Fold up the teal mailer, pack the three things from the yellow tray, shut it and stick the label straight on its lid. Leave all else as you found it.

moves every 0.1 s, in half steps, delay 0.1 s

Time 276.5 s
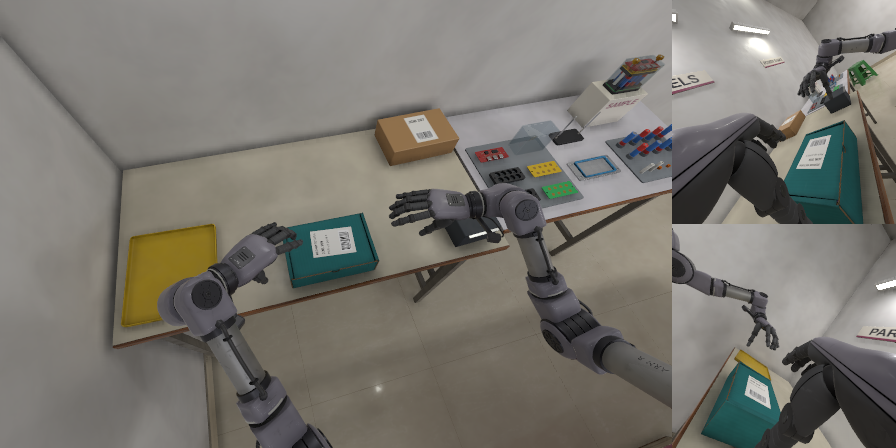C561 R553662344436576496424436495096t515488623i526606624m505606626r484606622l460602603e639670283 L476662319531588535442547434096t515512623i526394624m505394626r484394622l460398603e494650229

hold
hold
hold
hold
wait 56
done
